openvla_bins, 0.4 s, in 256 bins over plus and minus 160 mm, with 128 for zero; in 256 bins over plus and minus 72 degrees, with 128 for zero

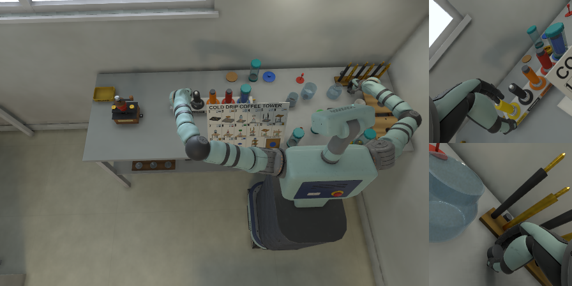R 821 -322 1661, 1 40 92, -2 -92 40, 25, tips 13 19 104, 18 57 105, 3 56 106. L -127 -206 1363, 1 40 92, -4 92 -40, 44, tips 13 -11 105, 18 -67 105, 4 -68 105. Base. Camera 1419, -1 -40 -92

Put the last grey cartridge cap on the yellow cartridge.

127 121 111 128 127 126 24 128 131 127 128 125 127 128 127 127 128 128 128 128 128 128 140 128 128 128 128 128 128 128 128 128 128 128 128
